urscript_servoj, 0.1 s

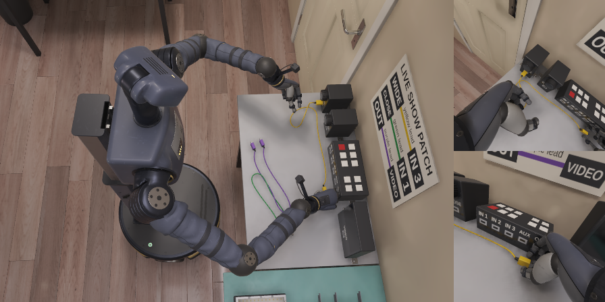R joints 60 27 -90 69 23 -19 80, 674 -54 820, 18 41 -89, 95 15 26, 11, tips 15 29 124, 15 65 125, 7 43 74, -10 40 66, -21 39 60. L joints 19 47 -19 118 40 -76 112, 545 241 965, 35 -70 -63, -55 -70 47, 18, tips 15 -24 124, 15 -70 125, 6 -43 74, -10 -40 66, -21 -39 59. Torso joints 735. Base. Camera 254 -507 2322, 2 38 -93, 100 3 3
servoj([1.0436, 0.4679, -1.5654, 1.2053, 0.3933, -0.3286, 1.3898]) # right
rq_move(227) # right
set_thumb([0.015, 0.029, 0.124]) # right
set_index([0.015, 0.065, 0.125]) # right
set_middle([0.007, 0.043, 0.074]) # right
set_ring([-0.010, 0.040, 0.066]) # right
set_little([-0.021, 0.039, 0.060]) # right
servoj([0.3237, 0.8249, -0.3346, 2.0590, 0.7047, -1.3179, 1.9486]) # left
rq_move(207) # left
set_thumb([0.015, -0.024, 0.124]) # left
set_index([0.015, -0.070, 0.125]) # left
set_middle([0.006, -0.043, 0.074]) # left
set_ring([-0.010, -0.040, 0.066]) # left
set_little([-0.021, -0.039, 0.059]) # left
set_torso([0.735])
set_base([0.000, 0.000, 0.0000])

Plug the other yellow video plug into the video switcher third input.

servoj([1.0419, 0.4669, -1.5645, 1.2031, 0.3916, -0.3274, 1.3897]) # right
rq_move(246) # right
set_thumb([0.015, 0.034, 0.124]) # right
set_index([0.016, 0.060, 0.125]) # right
set_middle([0.006, 0.043, 0.074]) # right
servoj([0.3259, 0.8250, -0.3343, 2.0597, 0.7058, -1.3204, 1.9490]) # left
set_little([-0.021, -0.040, 0.059]) # left
set_base([0.000, 0.000, 0.0002])
